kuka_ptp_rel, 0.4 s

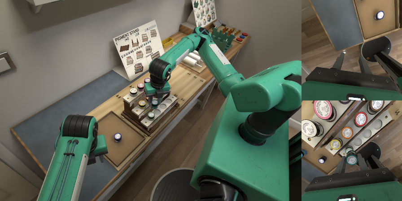R joints 105 42 -90 126 -76 91 -52, 431 -133 183, 0 1 -100, -69 -72 -1, 37. L joints 110 57 -93 120 106 -97 22, 473 258 219, 0 0 -100, -66 -75 0, 48. Torso joints 542. Camera 217 407 832, 27 -62 -74, -87 -48 8

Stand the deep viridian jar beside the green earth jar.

R: PTP_REL {A1 -5.29, A2 6.06, A3 -4.22, A4 4.08, A5 -8.00, A6 -3.49, A7 -4.69}
R: GRIP(27.0)
L: PTP_REL {A1 0.06, A2 0.01, A3 0.04, A4 -0.04, A5 0.07, A6 -0.07, A7 -0.03}
